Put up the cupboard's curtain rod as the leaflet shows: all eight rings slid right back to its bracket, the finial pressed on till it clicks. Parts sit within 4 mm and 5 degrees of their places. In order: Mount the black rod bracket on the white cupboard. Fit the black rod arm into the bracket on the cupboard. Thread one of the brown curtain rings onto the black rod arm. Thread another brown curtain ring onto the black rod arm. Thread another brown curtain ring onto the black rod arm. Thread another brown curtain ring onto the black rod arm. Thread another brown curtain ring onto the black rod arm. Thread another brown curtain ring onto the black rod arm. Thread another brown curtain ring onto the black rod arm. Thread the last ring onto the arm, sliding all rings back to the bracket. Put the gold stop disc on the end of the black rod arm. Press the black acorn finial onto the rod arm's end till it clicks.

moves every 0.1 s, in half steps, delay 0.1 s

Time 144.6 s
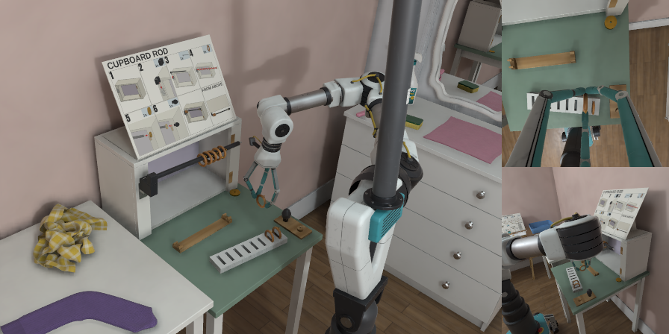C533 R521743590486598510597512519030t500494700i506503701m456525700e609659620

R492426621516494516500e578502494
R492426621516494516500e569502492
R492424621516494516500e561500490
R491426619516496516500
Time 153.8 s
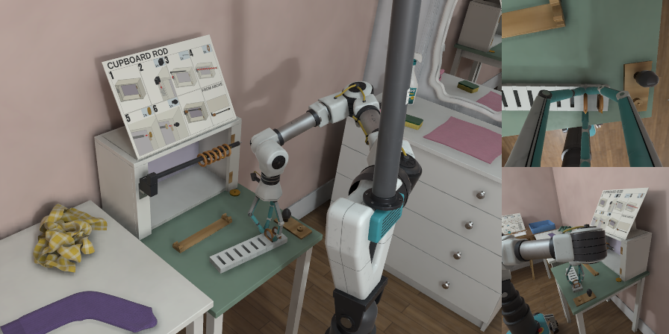C533 R529770575500600500599500512030t500493700i506503700m456525699e599668621

R497392524511494512500
R492396549512494514500e564462495
R486406577513494515500
R484414595514494517500
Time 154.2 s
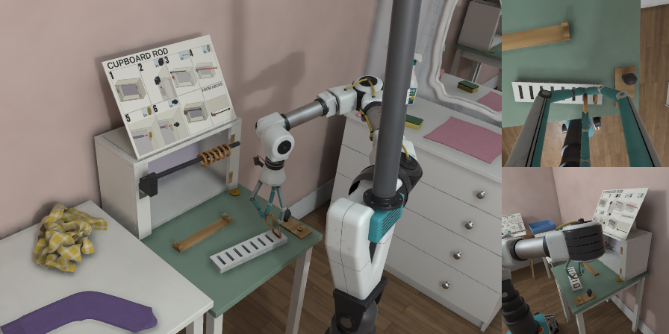C533 R529755579494600505599505515030t500493700i506503700m456525699e606662621

R481420607516494516500
R478422611516494516500
R478422614516494516500
R478422614516494516500e554492490
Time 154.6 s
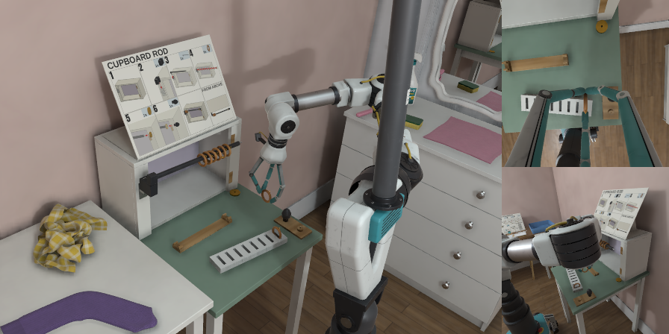C533 R525742595485598512597513519030t500493700i506503700m456525699e617660620

R479422613517494515500e548496492
R479424613517496515500e540496492
R478426611517496515500e534500494
R474430609516496516500
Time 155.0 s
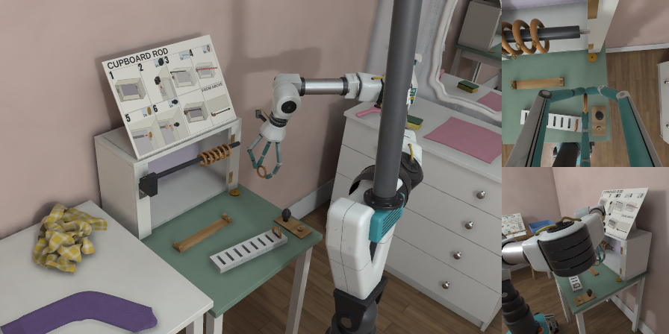C533 R521730614476595519595519523030t500493700i506503700m456525699e625659619

R465436596516494516500
R457446582517494515500
R446460563517494515500
R439472549517496515500
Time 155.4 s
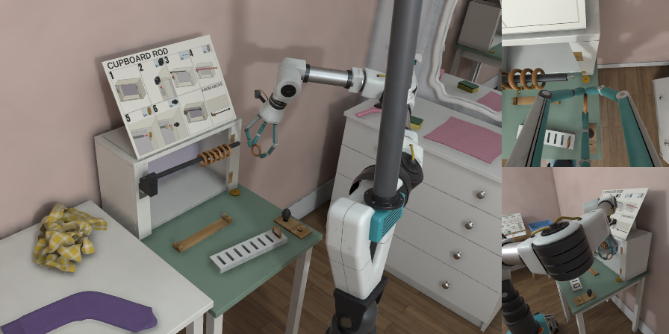C533 R515720631468591525593525528030t500493700i506503700m456525699e627658618

R452482530513496513500
hold
hold
hold
